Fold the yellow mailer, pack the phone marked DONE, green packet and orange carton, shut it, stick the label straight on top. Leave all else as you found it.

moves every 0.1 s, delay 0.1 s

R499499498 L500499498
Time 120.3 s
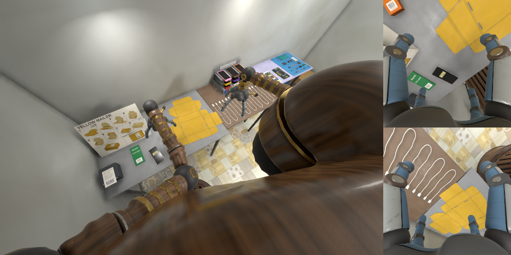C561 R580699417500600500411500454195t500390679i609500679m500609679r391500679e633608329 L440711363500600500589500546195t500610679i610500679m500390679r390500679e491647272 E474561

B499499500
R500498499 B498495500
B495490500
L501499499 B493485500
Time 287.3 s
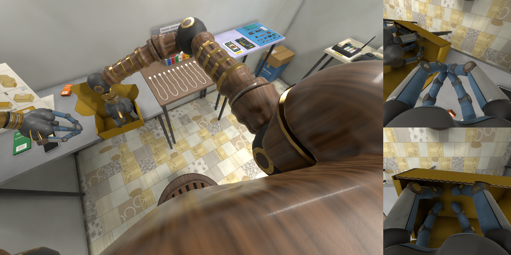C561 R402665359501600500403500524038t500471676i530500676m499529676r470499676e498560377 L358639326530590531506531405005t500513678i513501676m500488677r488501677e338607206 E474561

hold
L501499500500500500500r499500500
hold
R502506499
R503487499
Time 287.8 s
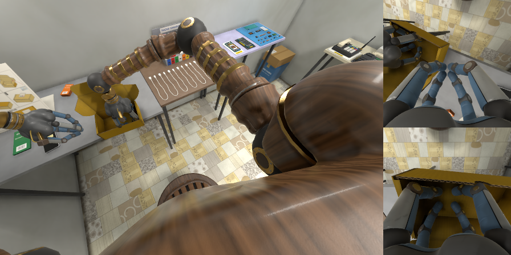C561 R402665359501600500403500524038t500471676i530500676m499529676r470499676e498560377 L358639326529591531506530405011t500516679i515500679m500484679r484500679e338607205 E474561

R505467498499501501500t500498502i501500501m501502501r500501501e506481502
R511454496500504501500t500507497i490500496m500490496r510500496e512470503
R518455495500506501500t500514494i481500491m500481491r519500491e519472505 L504498499499501501500t500504500i504500500m500496500r497500500
R525464501497506504500t500502501i499500502m500499502r501500502e532481510 L511500503496505506500t500509500i509500500m500491500r491500500
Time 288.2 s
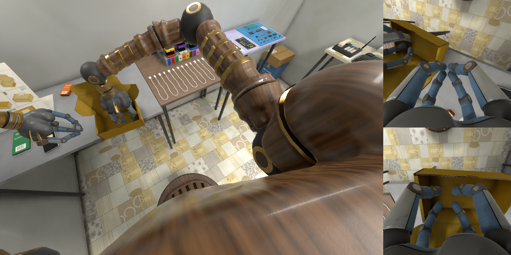C561 R405651357500600500404499528036t500471677i527500676m500527676r473500676e503551378 L358638325529591530506530405012t500516679i515500679m500484679r484500679e339607205 E474561

R530473510495504508500t500498503i504500504m500504504r496500504 L518502508493510511500
R536481521494502511500t500496504i507500506m500506506r493500506 L522503511491512512500
R538487527493501514500t500502501i500500502m500500502r500500502e574512516 L521503511491511512500
R537488528492500515500t500507497i490500495m500489495r510500495e576517511 L521502509491511513500
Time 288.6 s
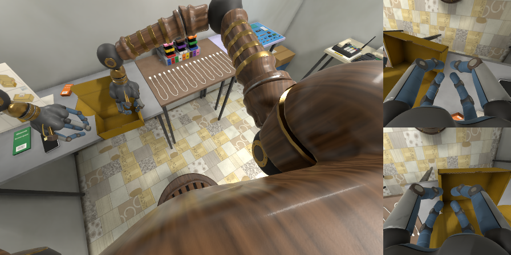C561 R418640363486599494406489533035t500473678i527500678m500527679r473500678e524545384 L365640329519597516488519402029t500524679i524500678m500476679r476500679e335599216 E474561

R535487526492499515500t500517492i476500487m500476487r525500487e573520505 L521502508492511512500t500503500i504500500m500496500r497500500
R531487524492500515500t500501500i497500499m500496499r503500499e568526500 L522503512493510510500t500509500i509500500m500491500r491500500
R525487523492500515500t500504499i494500498m500494498r506500498e559533497 L524504517494508509500t500510500i510500500m500490500r490500500
R519487522493500515500t500492505i511501507m500511507r489501507e550536494 L529506526496505506500
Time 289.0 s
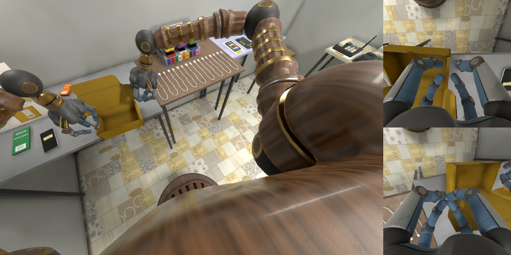C561 R431633374464591482411472536012t500482675i514499673m500513673r486499673e557552387 L373641333503600503471504404039t500530679i529500678m500471678r471500679e332589234 E474561

R513486521493500516500t500499501i502500502m500501502r498500502e541536492 L529511533
R506485518492500515500t500507496i490500495m500489494r511500495e530539492 L519524530500501500500
R500482516493500515500t500501500i501500500m500499500r500500501e518537493 L507534523
R494483513493500515500t500506498i492500496m500492496r508500496e512538493 L500543512
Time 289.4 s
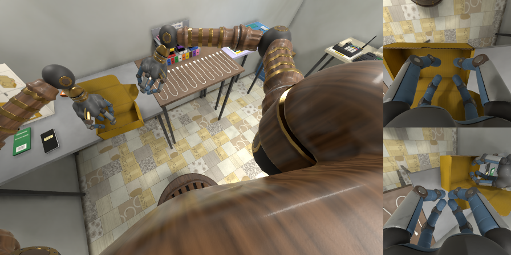C562 R434627383444578472420456540009t500483675i513500674m500512674r487500674e576568383 L382650346500600500467499405050t500535679i534500679m500465679r465500679e335589252 E474561

R490482511493500516500t500494505i509501506m500511506r490501506e504537494 L498541505501500500500
R487482511493500516500t500499501i501500502m500501501r500500501 L498529501
R487482512493501515500t500495503i508500504m500509504r491500504 L499516499
R488482512492500515500t500497501i504500502r495500502 L499509499
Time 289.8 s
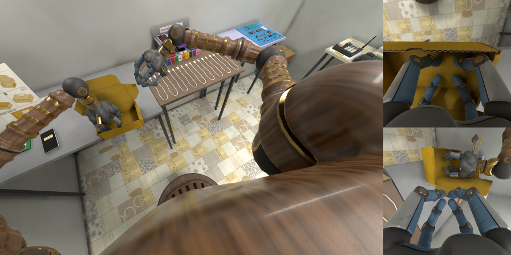C561 R429618389427559465431443545016t500481677i517500677m500516677r483500677e580584381 L382664349500600500467500406050t500535679i535500678m500466678r466500679e339597254 E474561

R489485510493500514500i504500502 L500511498
R492492506496500509500 L500512499i500500501
Lt500498499i497500499m500503499r503500499
Lt500495499i493500498m500507498r508500498
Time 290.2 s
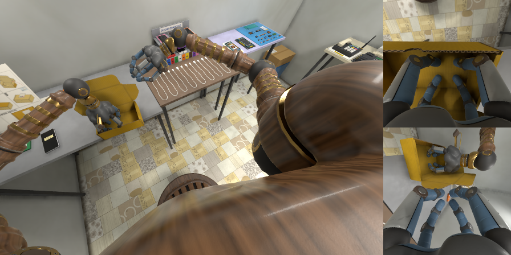C561 R425612393419544460441437550023t500478679i521500679m500521678r479500679e576597379 L381665350499600500467500406050t500535678i535500678m500466678r465500678e338598255 E474561

Lt500492497i488500495m500512495r513500495
R496500497501501500500 Lt500489496i485500494m500515494r516500494
R481500487502501501500e490495505 Lt500491497i490500496m500510496r510500495
R466499477503501501500e482494507 Lt500506504i510500505m500489505r489500505
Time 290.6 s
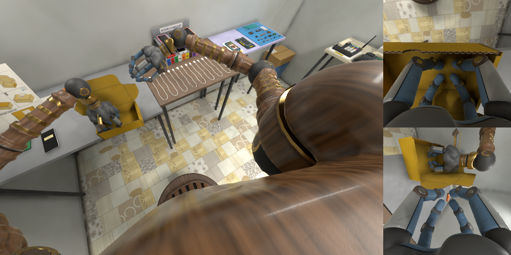C561 R423612392419544461442436550023t500478679i521500679m500521678r479500679e576597379 L381666349498600498468498405030t500528674i522500673m500478673r479500673e339598256 E474561

R464499476503501501500e477495507 Lt500512506r485500506
R475499483e482497505 Lt500516508i516500507m500483507r485500506
R490499493 Lt500517507i516500506m500484506r486499505
R502499500500500500500 L500500500500500500500t500517507i516499506m499484506r486499505
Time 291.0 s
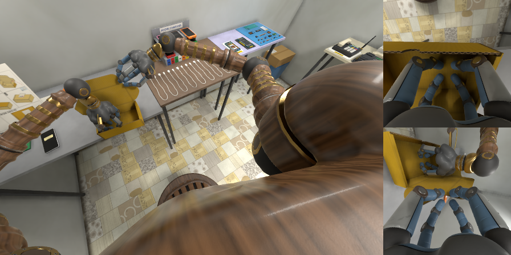C561 R411612383418544463443434548023t500478679i521500679m500521678r479500679e568595381 L381665350499600500467500406034t500527675i526500675m500473675r473500675e339598255 E474561

Lt500518507i516499506m499484506r486499505
Lt500513505i512499504m499488504r491500503
L500504497
Lt500508503r496501502
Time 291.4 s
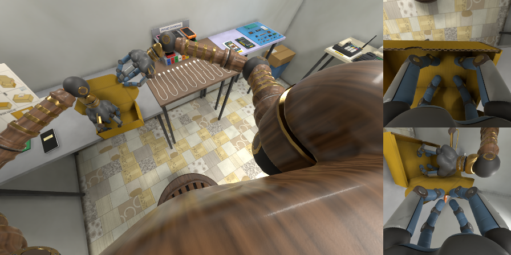C561 R411612384418544463443434548023t500478679i521500679m500521678r479500679e569595381 L381664350499600499467499406056t500538680i537500679m500462679r462499680e339597255 E474561

Lt500506502i506500502m500495502
Lt500505502i504500502r499502501
Lt500503501i503500502m501498502r500502500
Lt500501500i501501501m501500501r501503499
R499500499 Lt500499500i500501501m501501501r502503499
R489499494501500501500 L500509495t500498499i499501500m501501500r503502499
R476497488503500501500 L501513493501500499500t500497499m501502500r503502499
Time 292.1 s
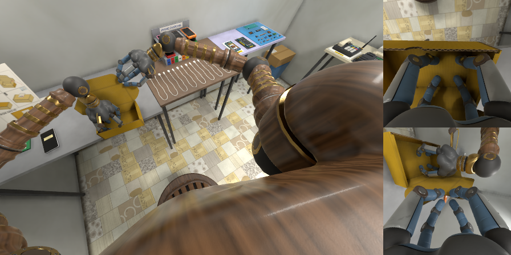C561 R411612383418544463443434548023t500478679i521500679m500521678r479500679e568595381 L381664350499600500467499406061t500541681i539500680m499460680r462500680e339597256 E474561

R475497490506498502500e478495505 L500514493t500496499i498501500m502503500
R481498498509497503500 Lt500496499i498501500m503505500r502501499
R488500507511496505500 Li498502500m504507500r502501500
R491500512512495506500 L500513495t500496499i498502500m505508499
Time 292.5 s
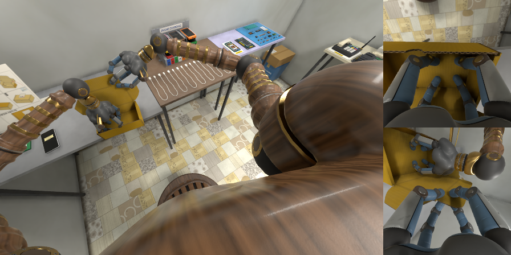C561 R401611381417544465444427539023t500478679i521500679m500521678r479500679e561594383 L382665350500600501467501406059t500538680i537499680m497459680r465501679e339598255 E474561

R489502521512495505500 Lt500496499i497502500m506509499r501501500
R485507530511496504500m500501501e477505501 Lm506509498
R484512531512497503500t500501500e477503501 Li497504500m504507499
R485516528513499503500m505500500e481506499
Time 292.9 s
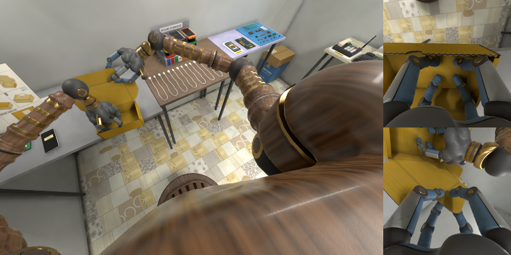C561 R396613392417544466448417521025t500478679i521500679m494523679r478500679e553597383 L382664349500600501467501406047t500534679i536497679m502467679r466501679e338599254 E474561

R487519523515500504500m506499500e487507498 Lr499500500
R489521518518500504500m511499500 Li498505500m500500499
R491520513519501504500m513498500 Li499505500
R493518509518502504500m515499500 Lt500501501m499499500
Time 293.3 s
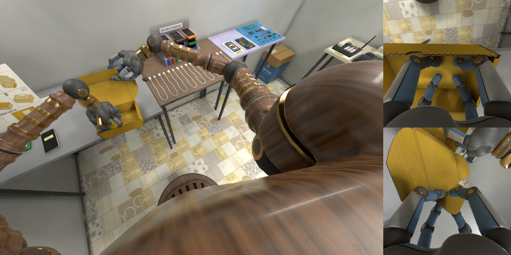C561 R391621402414545475453412501022t500481678i521500679m491522679r478500679e548599382 L382665349500600500467500406044t500533678i533499678m503469678r466500678e338599254 E474561

R496516504518502504500t500497502m515500500 L499511498i501504501m499498501
R498515500518501505500t500495503m512501500e509510496 Lt500502501m498497501r498501501
R499514498518501505500t500493503m513501500e510510496 Lt500503501i502503501
R499514496518501505500t500492503m513501500e510511495 Lt500503502i503503502m497496502
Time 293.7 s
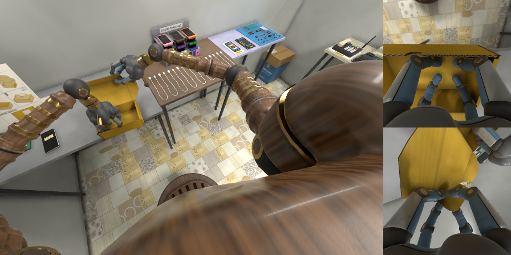C561 R389628405411544489459411479019t500483677i521500679m496521679r478500679e550603381 L382665349500600500467500406044t500533678i532501678m502469678r466500678e338598255 E474561

R500514496517501506500t500492503m513501500e510513494 Lt500504502i504502502m497495502r498501502
R501513495516501505500t500492503i502500500m511502500r499500500 Lm497495502
R502501494505500503500t500490502i505500500m509505500r496500500 Lt500505502i505501503m496494502r497501502
R503487493490498501500t500491501i504500500m506505499 Li506500503
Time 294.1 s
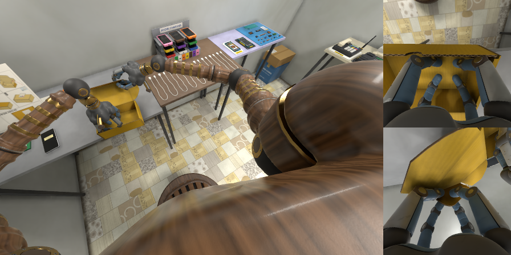C561 R389632405408538501465416459028t500476680i522500679m504523679r478500679e555607379 L382665349499600500467500406045t500533678i532502678m501468678r466500678e338598255 E474561

R504480493483498499500m505504499 Lm497494502
R504478492481498498500m504502499 Lt500506503m497494503
R506477488480499498500e499493503 Li507499504m498493503r496501503
R510477485481500498500t500498500m497500500r501500500e505491503 Li508498504
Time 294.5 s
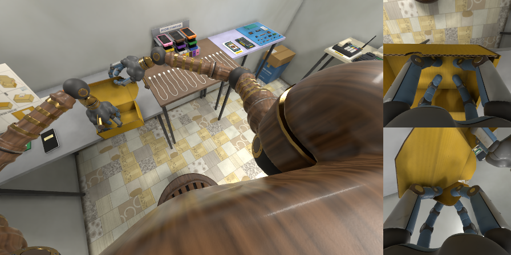C561 R391623402409539489463409481039t500470680i525500679m509529679r475500679e555605379 L382665349500600500467500406046t500533678i532502678m500467678r466500678e338598255 E474561

R517479487484500498500t500505498i495500498m492494498r505500498e512494501 Lt500507503
R524482491486500499500t500510496i490500496m491489496r510500496e518499498 Li509497504m498493503
R535488501491500499500t500513495i486500493m494484493r514500493e525503495 Lt500507503i509497503r495501502
R544495513496500499500t500509496e530507492 Li510496503r494501502
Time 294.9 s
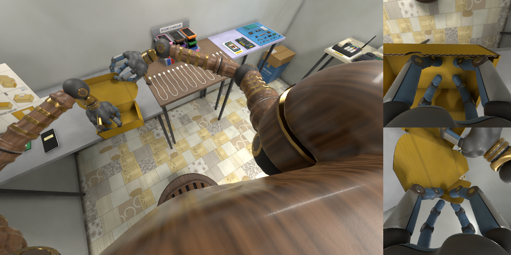C561 R400615397410538481461408502027t500476677i520500676m501523677r481500677e561602380 L382665349500600500467500406048t500533678i532502678m500466679r467500679e339598254 E474561

R548498520t500496502i508500503m499506503r491500503e531510489 Lt500508503
R548499521t500493504e529510488 Li510496503
R532499513i512500506e519506492 Li510496503m499493502
R512500504e506503497 Li510496504m499492503r493501503
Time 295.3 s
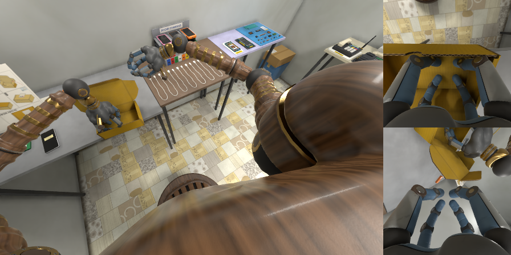C561 R420614406410538481460408504028t500475678i522500677m500523677r477500677e575605376 L381665349500600500467500406048t500533678i534501678m499466679r467500679e338598254 E474561

Re499501500 Lt500509504
hold
Lt500509503
Lr494500502
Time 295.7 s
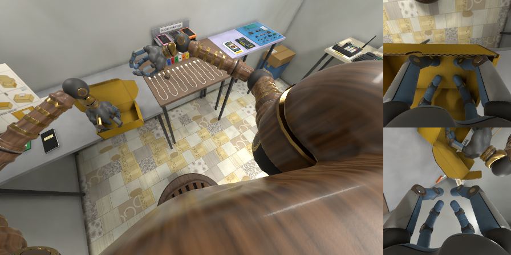C561 R421614407410538481460408504032t500474679i525500679m500526678r474500678e577606375 L381664349500600500467500406051t500535679i536499679m499464679r465500679e338598254 E474561

Li507498503m500494502
hold
Lt500506502i507499503
R500504500497500497500t500506500i495500500m500495501r505500501 Lm501495502
R500510501492500492500m500490501r510500501 Li506499503
R499514502489501488500t500506500i495500500m500493500r507500500e489477512 Lt500505502
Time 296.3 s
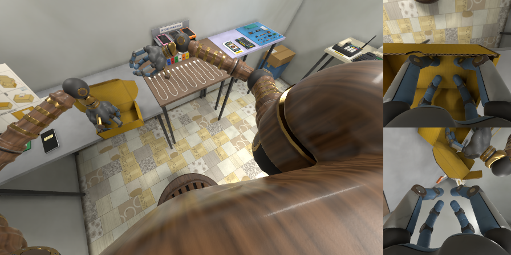C561 R421615407410540480459409506031t500475679i525500679m500525679r475500679e577605376 L381664349500600500467500406052t500536679i536499679m499464679r465501679e338598255 E474561

R499516502489501486500t500506500i494500500m500493499r507500499 Lm502495502
R500516502489501486500t500502499i498500499 Lt500504501m502496502r495499501
R500516502489501486500t500506497i491500496m500490496r510500496 Li505500502
R499515503488501486500t500501500i497500500m500499500r501500500
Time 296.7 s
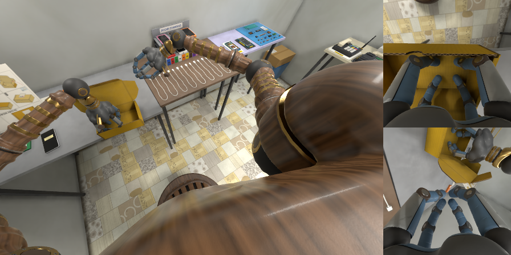C561 R422622408419552473442421521014t500483679i518500679m500517679r483500679e572596380 L381664349500600500467500406052t500536679i536499679m499464679r465501679e338598255 E474561

R499515503488501486500t500504499i494500498m500495498r505500498 Lt500503501m503496502
R499516502489501486500t500507497i491500495m500491495r508500495e475483509 Li504500502
R498516501490501488500t500499501i501500501m500502501r497500501e474486508 Lt500502501r496498501
R491517499490500494500m500504502
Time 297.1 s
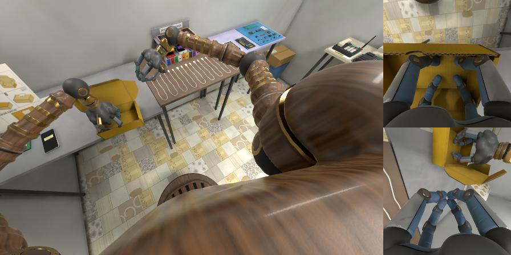C561 R422630409431563464428440535005t500487677i512500677m500512677r488500677e562589384 L382664349500600500467500406052t500536679i536500679m499465679r464500679e338598254 E474561

R482518496492500504500 Lm504496502
R478515490494501510500 Lt500501501i503500502r497499501
R481506484495501510500 Lm504497502
R491499480498502506500e507516494 Lr498500501
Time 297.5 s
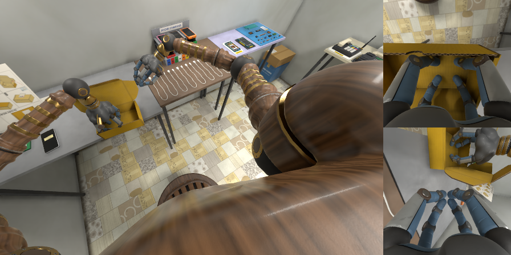C561 R416637406430556456429444542012t500484679i515500679m500515679r484500678e554596382 L382665349500600500467500405052t500536679i536500679m499465679r464499679e338598254 E474561

R504496475500504502500e522503497 Li502500502r498500501
R512495472501505499500 Lt500500501i502501502
R512494471501507498500 Lm505497501r499500501
R506494470501509497500i502500500 Li501501502
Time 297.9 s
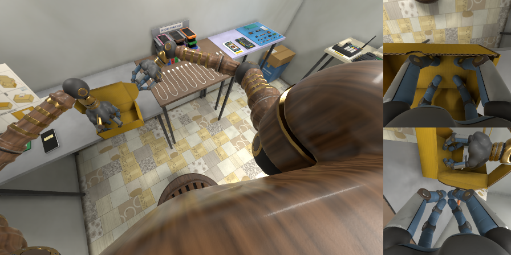C561 R416636396425552459434442547012t500484679i514500678m500515679r484500679e563599381 L382664349500600500467500405052t500536679i536499679m499464679r464499679e338598254 E474561

R500494469502511496500e521476503 Lm505498501r499501501
R494495470502513495500i504499502
R490497475501514496500i506499503 Lt500499500i501502502r500502501
R487498479501514496500 Lm502499501
